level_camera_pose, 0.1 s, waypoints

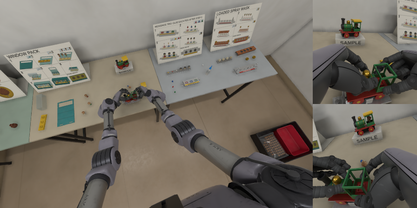R -161 829 393, -77 62 -18, -15 10 98, 20, tips 13 22 124, 22 69 125, 5 44 63, -12 42 56, -28 39 51. L -205 814 372, 64 73 24, 29 6 -95, 31, tips 30 -42 123, 22 -70 127, 5 -106 125, -16 -106 122, -40 -102 103. Base. Camera 882, 0 93 36, 100 0 0
R460707348423562482485510598020t500500500i500500500m500500500r500500500l500500500 L449704343564573524529506405031t500500500i500500500m500500500r500500500l500500500 B500500500

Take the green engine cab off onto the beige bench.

R460705349424562481484510598005t506540484i497461481m500501499l500501499 L452708341563574522529504404016t493491498i499510498 B499500500
